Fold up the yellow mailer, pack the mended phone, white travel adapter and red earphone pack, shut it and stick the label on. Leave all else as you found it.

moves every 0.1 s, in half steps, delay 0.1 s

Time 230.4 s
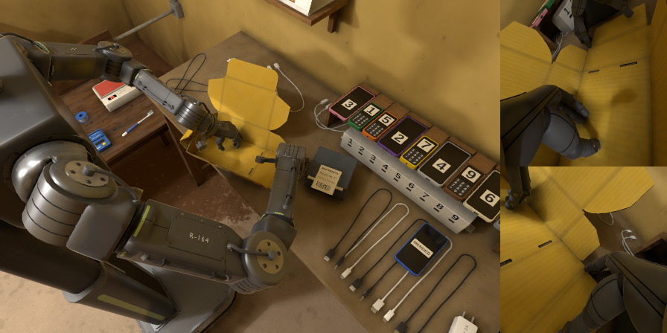C556 R508698375488599493530510595081t513489603i517590604m503596603r489591602l477588586e489635284 L464698400490599503404492474035t513482605i517431606m503439605r490439602l477437592e386634436

R453508450496522505500m501487503r501498501 L472512484499524504500i503495500
R450508453495522503500i501498501m502486504 L473512485500524506500i503499500
R449508452495522503500m502485504 L472512487500524506500i503503500
R446508452495522503500i500499500m502484504r501497501 L472512487499524507500i502507500
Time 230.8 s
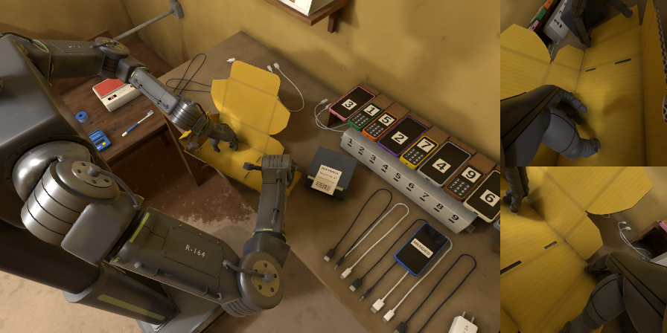C556 R503698369487599495540510591081t513489603i518590604m502596603r489592602l477588586e487635278 L461698398491600504401492485037t513482605i518426606m503439605r490439602l477437592e384632438

R445510454495522503500m503483504 L472512487498524506500i502509500
R443510455496522505500m503483503 L472512487498524506500i502512500
R448510459496520505500m503483503 L473512488499522504500i501513500
R460510469m502483503 L478512492i501514500
